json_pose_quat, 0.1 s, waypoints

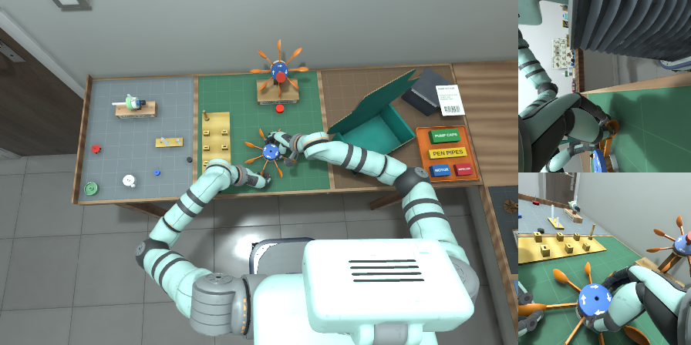R 498 85 31, -18 35 -92, 90 44 0, 47, tips 12 9 104, 18 70 105, 4 68 105. L 416 125 18, 52 -29 -80, 51 86 1, 0, tips 13 -36 104, 18 -44 106, 4 -43 105. Base. Camera 161 147 967, 27 -1 -96, -5 -100 0
{"right": {"position": [0.498, 0.085, 0.031], "rotation": [0.172, -0.518, -0.832, -0.104], "gripper": 0.047, "thumb": [0.012, 0.009, 0.104], "index": [0.018, 0.070, 0.105], "middle": [0.004, 0.068, 0.105]}, "left": {"position": [0.416, 0.125, 0.018], "rotation": [0.305, 0.251, 0.915, -0.076], "gripper": 0.000, "thumb": [0.013, -0.036, 0.104], "index": [0.018, -0.044, 0.106], "middle": [0.004, -0.043, 0.105]}, "base": [0.000, 0.000, 0.000]}

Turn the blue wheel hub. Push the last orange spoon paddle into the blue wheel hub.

{"right": {"rotation": [0.172, -0.520, -0.830, -0.105], "gripper": 0.033, "thumb": [0.015, 0.047, 0.093], "index": [0.017, 0.045, 0.100], "middle": [0.003, 0.056, 0.102]}, "left": {"position": [0.419, 0.123, 0.019], "rotation": [0.306, 0.247, 0.916, -0.074], "thumb": [0.018, -0.068, 0.083], "index": [0.015, -0.021, 0.091], "middle": [0.004, -0.030, 0.097]}, "base": [0.001, -0.001, 0.000]}
